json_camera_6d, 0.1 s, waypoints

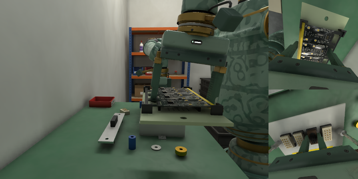R 103 65 697, 0 98 18, 7 -18 98, 27. L 92 20 327, -14 97 18, -99 -15 5, 96. Base. Camera 249, 0 -99 -17
{"right": {"position": [0.103, 0.065, 0.697], "rotation": [-0.997, -0.008, 0.072, 0.072, -0.177, 0.982], "gripper": 0.027}, "left": {"position": [0.092, 0.020, 0.327], "rotation": [-0.074, 0.168, -0.983, -0.987, -0.154, 0.048], "gripper": 0.096}, "base": [0.000, 0.000, 0.000]}

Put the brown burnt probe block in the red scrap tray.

{"right": {"position": [0.102, 0.060, 0.695], "rotation": [-0.998, -0.010, 0.066, 0.067, -0.174, 0.982], "gripper": 0.000}, "left": {"position": [0.092, 0.019, 0.327], "rotation": [-0.074, 0.170, -0.983, -0.987, -0.153, 0.048], "gripper": 0.086}, "base": [0.000, 0.000, 0.000]}
